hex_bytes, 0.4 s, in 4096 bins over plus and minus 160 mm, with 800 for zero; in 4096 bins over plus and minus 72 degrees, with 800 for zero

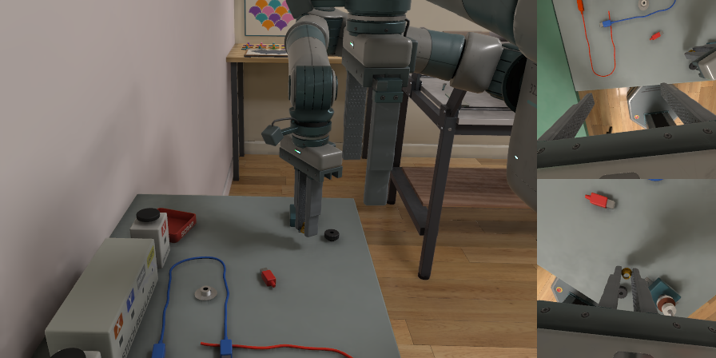R 74 440 786, 0 100 1, -49 0 87, 20. L 118 230 554, 0 100 0, -3 0 100, 128. Camera 483, 0 40 92, 100 -1 0

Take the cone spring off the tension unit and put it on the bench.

8037F59008008007FFE288008057FF8008007FF000
